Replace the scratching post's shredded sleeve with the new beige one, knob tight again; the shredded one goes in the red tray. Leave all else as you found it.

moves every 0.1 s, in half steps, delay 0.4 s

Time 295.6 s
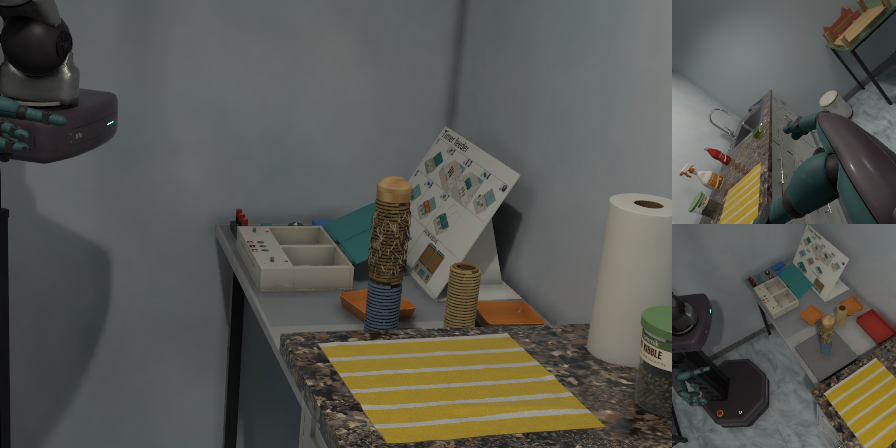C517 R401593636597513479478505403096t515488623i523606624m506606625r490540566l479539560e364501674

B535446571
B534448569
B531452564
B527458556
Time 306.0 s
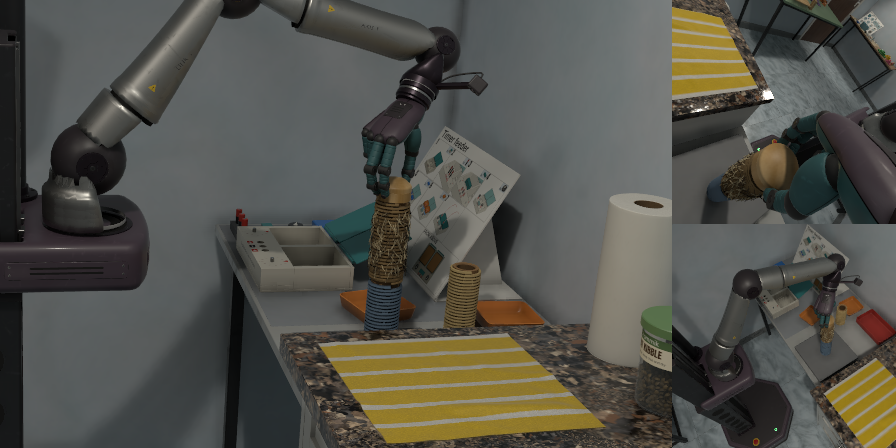C517 R531615679500600500453500412048t515515624i523579625m506577625r491540559l479539553e456538687

R499498496500372498500
R499500496500376498500r500501499l500501499
R499500496500388498500
R500500498500400500500
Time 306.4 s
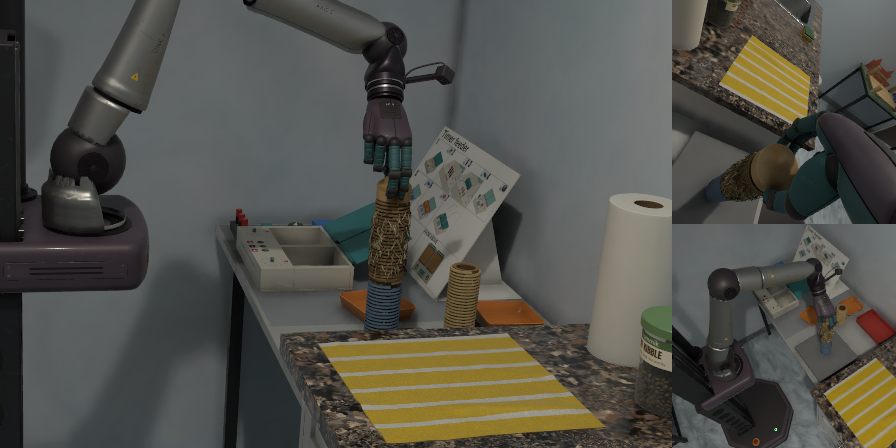C517 R531615678500600500520500402048t515515624i524579625m506577625r490540558l479541552e443531682

R500500498500412500500i498484497m500486496r500502499
R500500498502420500500e484498468
R500500498502426500500
R499500496502428500500
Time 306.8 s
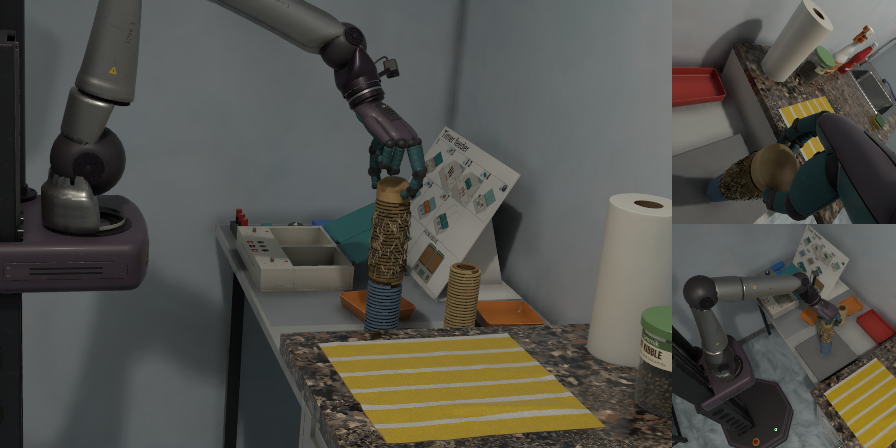C517 R531615678500600500586500449048t515515624i524579626m506577625r490541556l478542551e426525673

R500500498502428500500
R500500498502426500500
R500500498502424500500
R502500498502414502500
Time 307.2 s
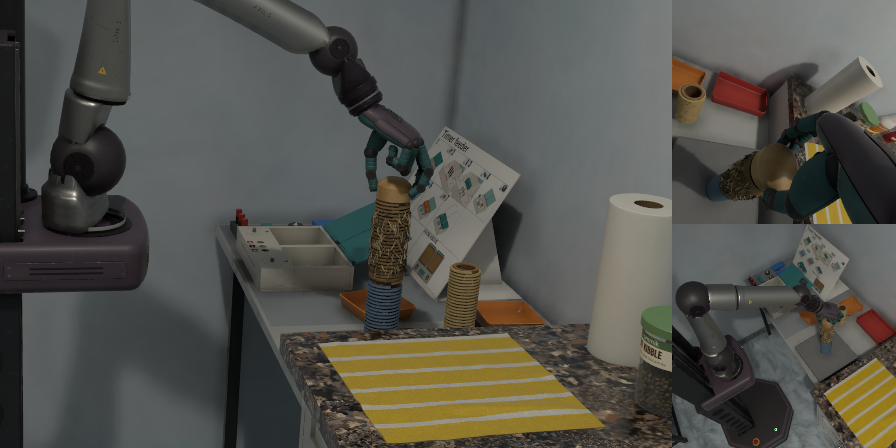C517 R531615678500600499600500497048t515515624i524579626m506577625r490543556l478542551e424525668

R502500500502398502500
R502500500502382502500e578542403
R500498500504374501500
R500498500504372503500
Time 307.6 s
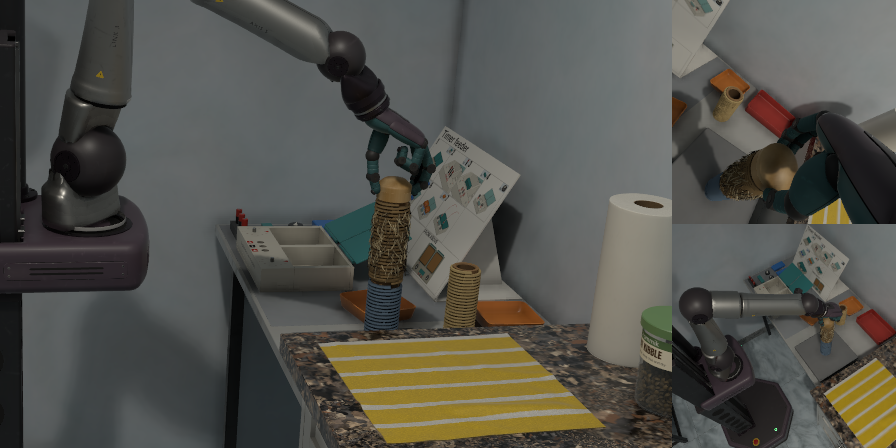C517 R532615678500600498593500536048t516515624i524579626m506577625r490543556l478542551e427525663

R500498500503372504500
R500498500500372502500
R498498500500372502500
R498498500500372502500
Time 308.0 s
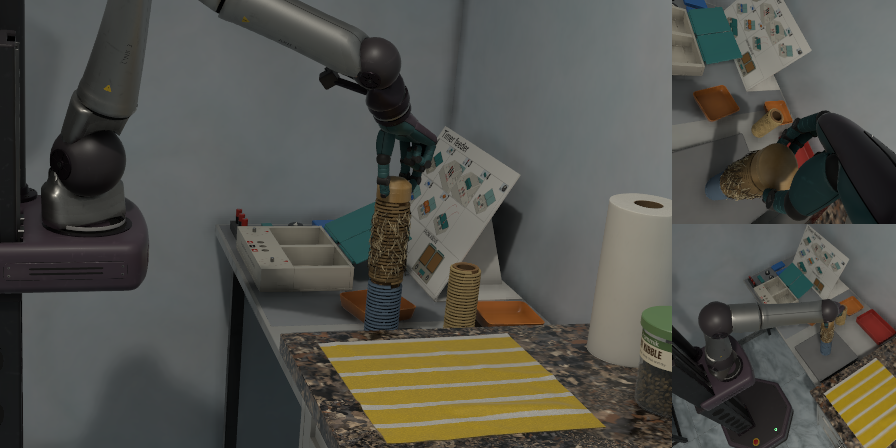C517 R532615678501600498551501586048t516515624i524579625m506577625r490543556l478542551e438531648

R498500500499372504500
R498500500499380504500
R498500500499402504500
R498498498498430502500t500516497i499491499m500492498
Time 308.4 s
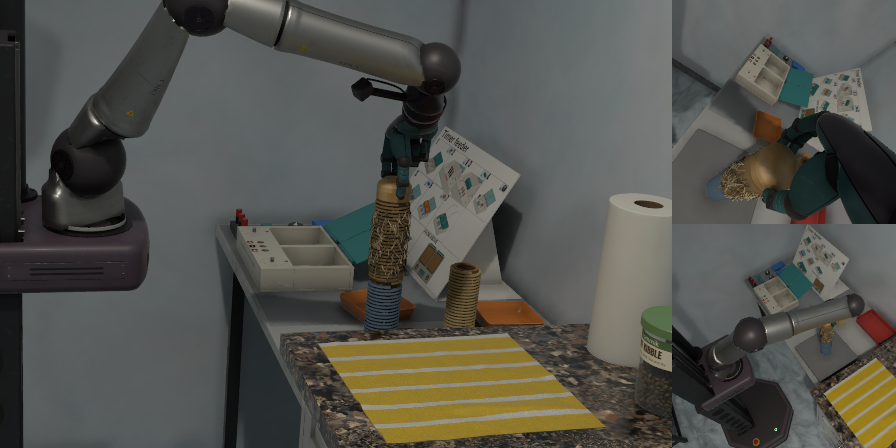C517 R532614679502600499475501597048t516515624i524579625m506577625r490543556l478542551e457544639

R498498498498458502500t500502500i500499500m500499500
R498498498498478502500t500498500i500502500m500502500
Rt500496500i500503500m500503500
R499500496500498500500t500491500i500508500m500508500r500499502l500499501
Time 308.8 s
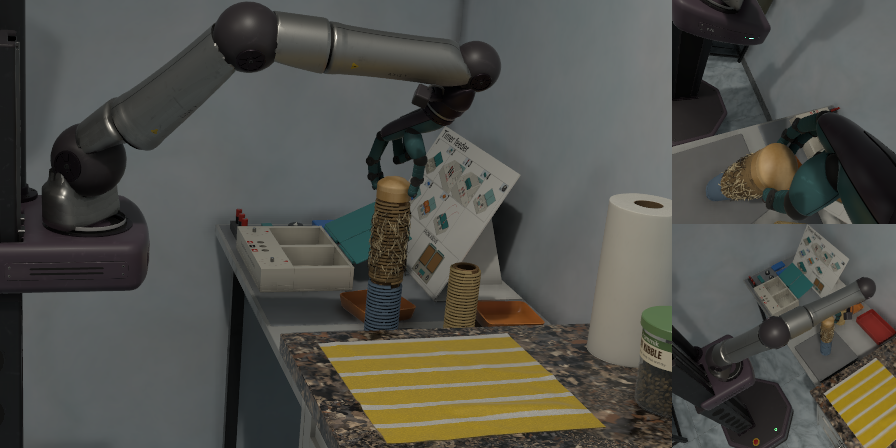C517 R532614679501600500417501556048t516515624i524579625m506577625r490543556l478542551e472556644

Rt499491500i500510500m500510500r500498504l501498503
Rt499495500i500504500m500506500r500499503l501498506
R496498501t499499500i500499500r500499506l500500504
R496498501500520500500l500499502
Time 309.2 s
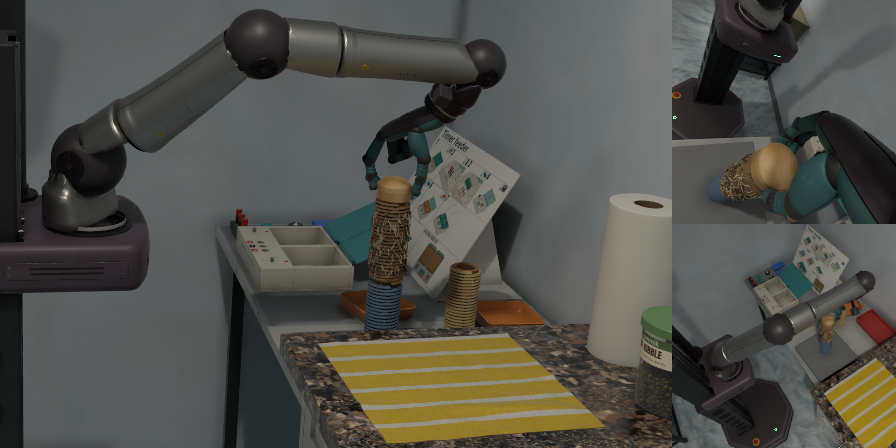C517 R532614679500600500408500538055t516512624i524583625m506581625r490543556l478542551e475558647

R496498499500560500500t500501500m500499500r500500504l500500502
R496498497500600500500r500500502
R496498497500622500500r500500502l500500502
R496496499502628500500
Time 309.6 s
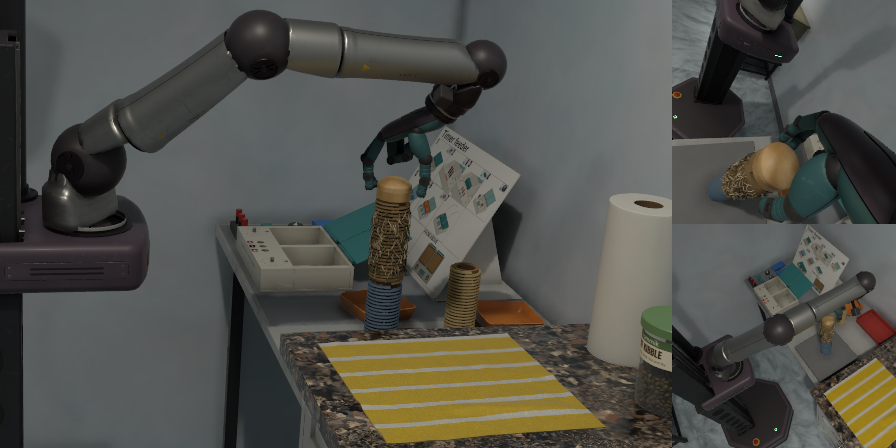C517 R532615679500600500408500539068t515505624i524588626m506588625r490541562l478540556e475557646

R496498499502630500500r500499501
R496498499502630500500l501500501
R496498499502630498500
R498498498500630498500
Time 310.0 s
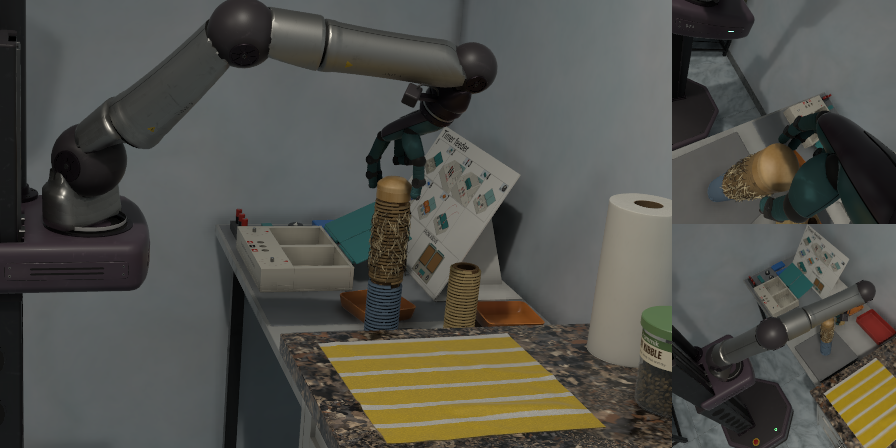C517 R532615679500600499444501583067t515506624i524588626m506588625r490541565l478540558e463549640

R498498498500630498500
R498498498500624498500
R498498498502616498500
R498498498500608498500
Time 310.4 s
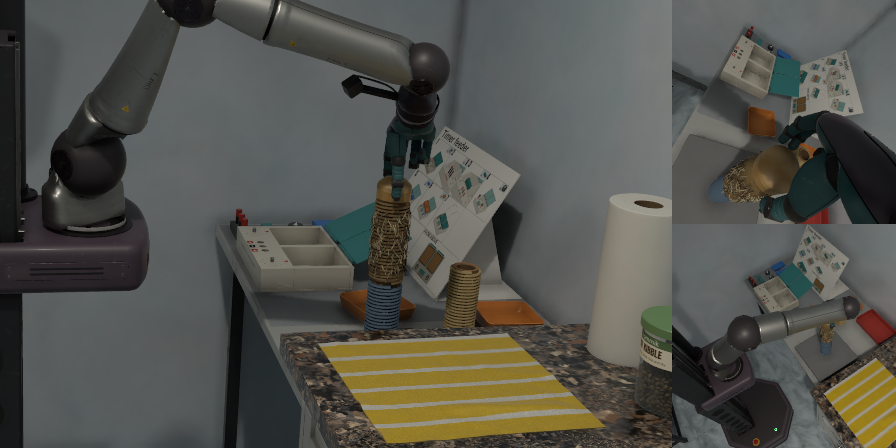C517 R531614679499600499510501599067t515506624i524588626m506587625r490540566l479540559e449538641

R498498500500596498500
R498498500500584498500
R498498500500574498500
R498496500500572498500
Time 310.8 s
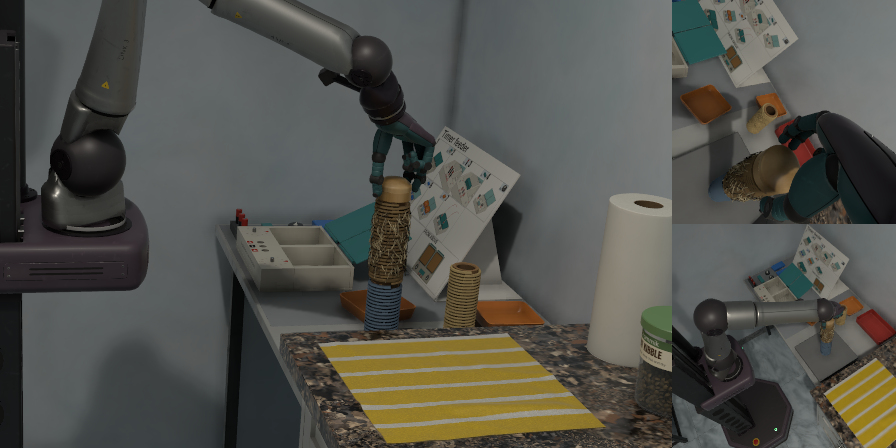C517 R531615678499600500581501558067t515506624i524588626m506587625r490540566l479540559e430527658

R498496500498572498500
R498498500498572498500
R498498500498574498500
R500498498498586498500
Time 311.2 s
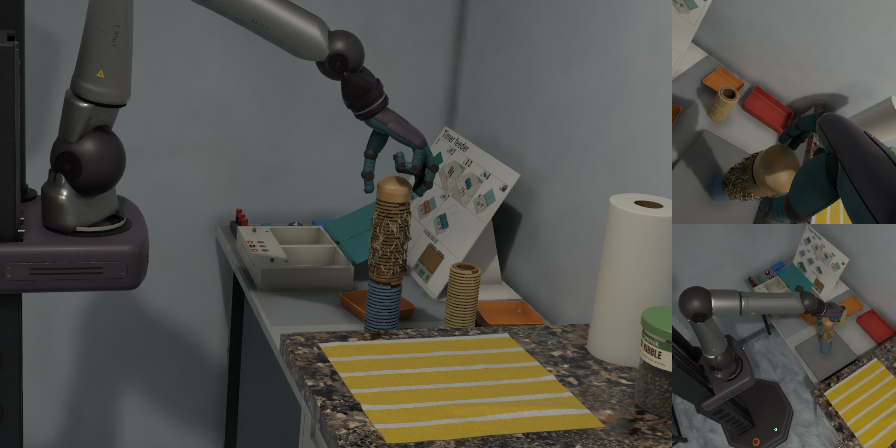C517 R531615678499600500599501511067t515506624i524588626m506587625r490540566l479540559e425525667

R500498498498600498500
R502498498498614498500
R500498500498622498500
R500498498500628500500e594534540
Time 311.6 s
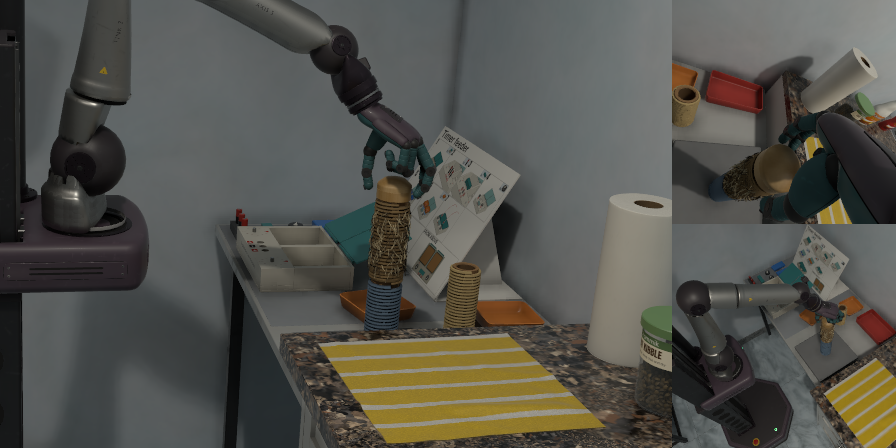C517 R531615679499600500594501466067t515506624i524588626m506587625r490540566l479540559e426525672

R498500498500628500500
R498500498500628502500
R496500501500628502500
R496500501500630502500
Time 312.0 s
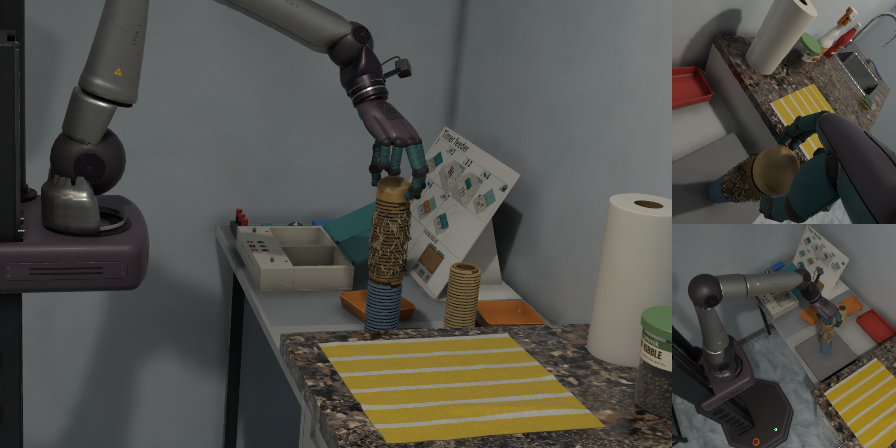C517 R532614678501600500551500414067t515506624i524588626m506587625r490540566l479540559e438528679

R496502501500628502500
R498502500503614504500
R498500500503594504500t500501500m501499500e563548492
R498500500502564502500t500512500i500489500m501488500
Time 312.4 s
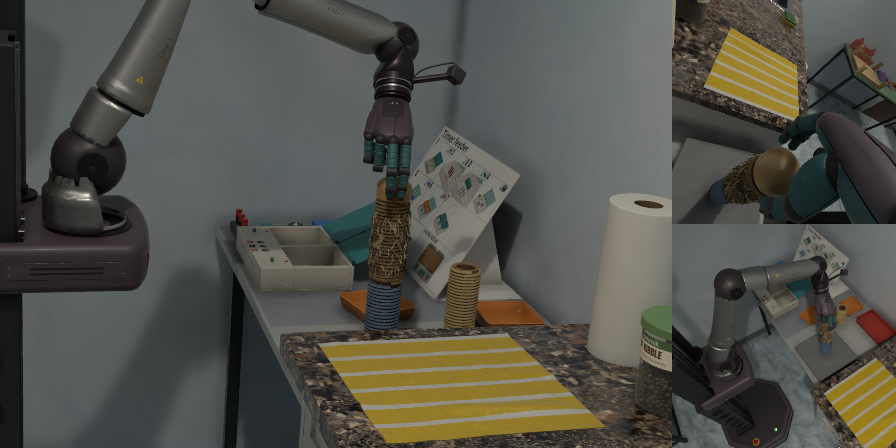C517 R532614678501600500484500401067t515506624i524588626m506587625r490540566l479540559e451535684

R496500499502538502500m500488500
R496500499502518502500t500511500i500489500m500488500
Rt501504500i500499500m500497499
Rt502516498i499495499m500494498r500501498l500500498
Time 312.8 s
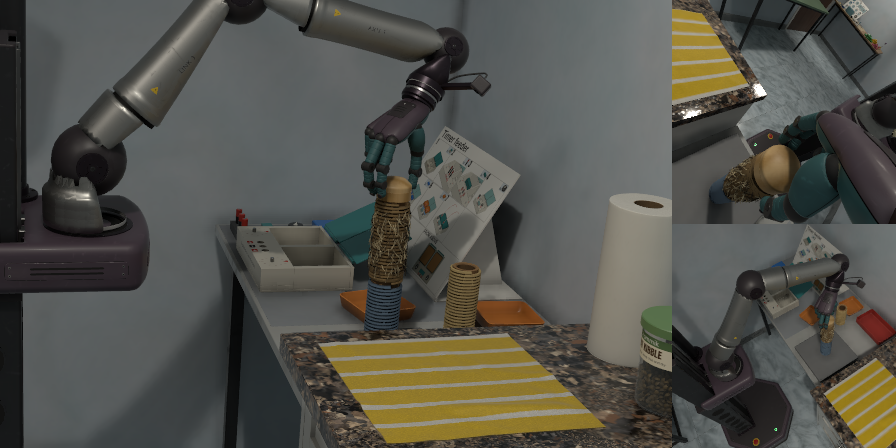C517 R532614679501600499424500435066t515506624i524588626m506587625r490540566l479540559e465545687

Rt503527495i498490498m499489496r500500497
Rt503528494i498488498m499487496r500500497l500500497
Rt502530493i499485498m500484496r500500497
R498498498500472500500m500484496r500500497l501501498
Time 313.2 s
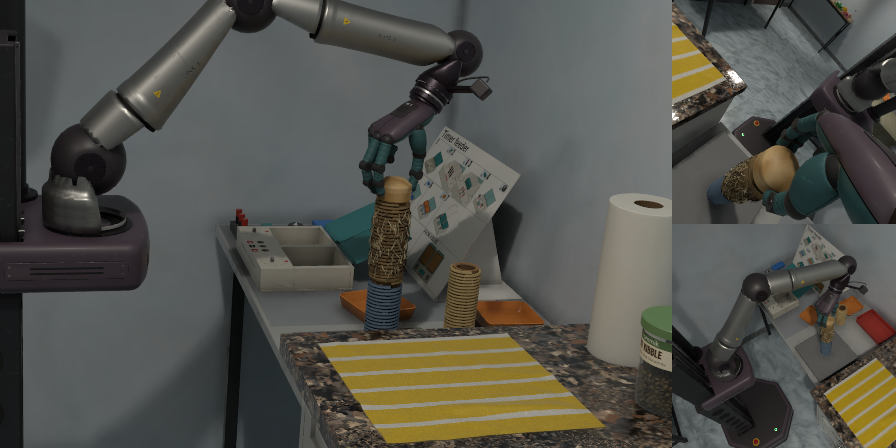C517 R531614678500600500414500450051t515513625i524579626m507579626r490540566l479540559e468547686

R498498498500430500500r500500497l501501498
R498498498500394500500r500500497l500501498
R498498498500378500500
R498498498500372500500r500501497l500500498
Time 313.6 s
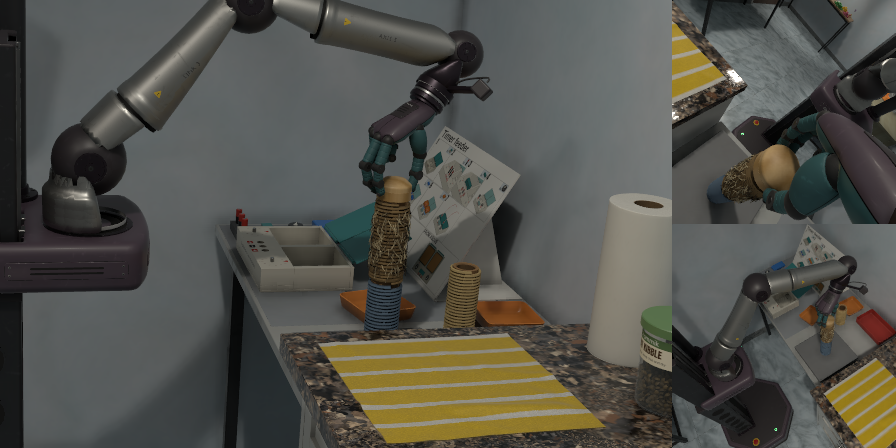C517 R531614679500600500414500449049t515515624i524579625m506579625r490540562l479540556e468547686

R498498498500372500500e407442468
R500498498500372498500i498485497l500501498
R500500498500372498500r499501499
R500498498500372498500
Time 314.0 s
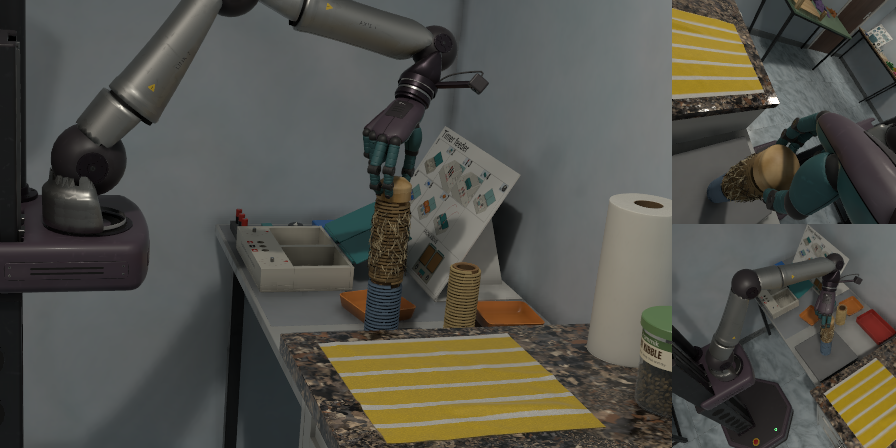C517 R531614679500600500451500413049t515515624i524579626m506579625r491540559l479541554e459540687

R498498498500372500500
R498498498500380498500t503530493r500502499l500500499
R498498498500392498500
R498500500500402498500
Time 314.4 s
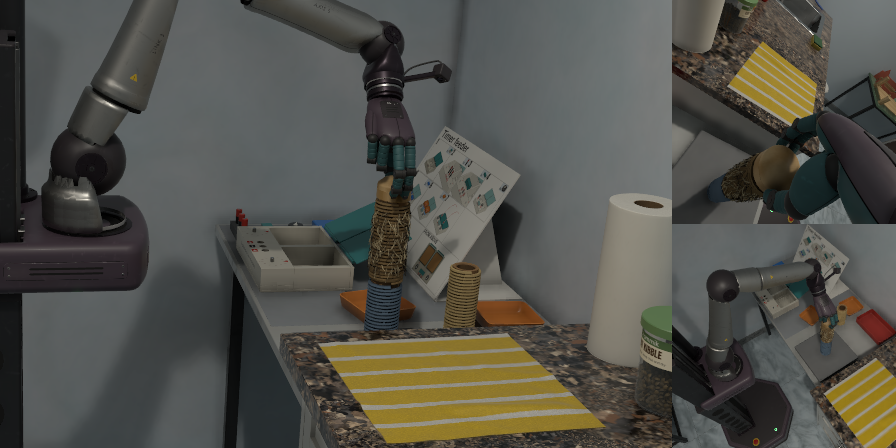C517 R531614678500600500528501404049t515515624i524578625m506578625r490541557l478542552e442530680

R498500500500412498500
R498500498502420500500e488498467
R500500498502426500500
R500500498502428500500
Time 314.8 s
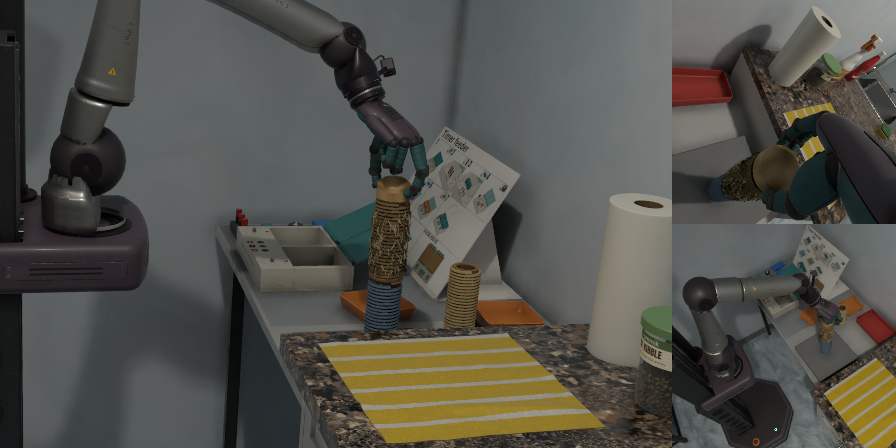C517 R531614678499600500586501448049t515515624i524578625m506578625r490543556l478542551e428525673

R500500498502426500500
R500500500502424500500
R500498500502420500500e532514435
R498498500502404500500t500530493m500485496
